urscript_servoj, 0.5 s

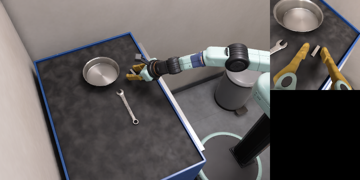R joints 32 76 44 -48 21 61, 507 -349 26, 44 -59 -67, -80 -60 0, 36. Torso joints 826. Camera 761 260 899, -22 -50 -84, -92 40 0
servoj([0.5545, 1.3225, 0.7670, -0.8454, 0.3716, 1.0717])
rq_move(163)
set_torso([0.826])

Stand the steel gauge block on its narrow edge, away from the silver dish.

servoj([0.5547, 1.3316, 0.7721, -0.8764, 0.3620, 1.1025])
rq_move(240)
